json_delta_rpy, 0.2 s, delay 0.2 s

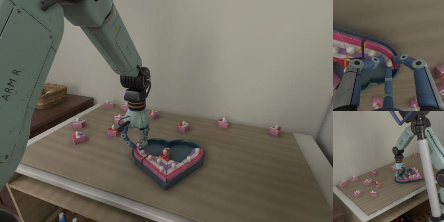R 455 9 57, 2 2 -100, 67 74 3, 25, tips 0 -20 144, 18 11 145, -18 10 145. Base. Camera -73 -270 452, 87 28 -40, 32 -95 2

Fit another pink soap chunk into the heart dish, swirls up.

{"arm": {"position": {"x": 22.5, "y": 4.8, "z": 9.7}, "rotation": {"roll": 0.1, "pitch": -1.9, "yaw": 1.5}, "grip": 0.15, "thumb": {"thumb_x": 0.0, "thumb_y": 7.9, "thumb_z": -0.2}, "index": {"index_x": -6.8, "index_y": -4.2, "index_z": -0.3}, "middle": {"middle_x": 5.6, "middle_y": -3.1, "middle_z": 0.0}}}
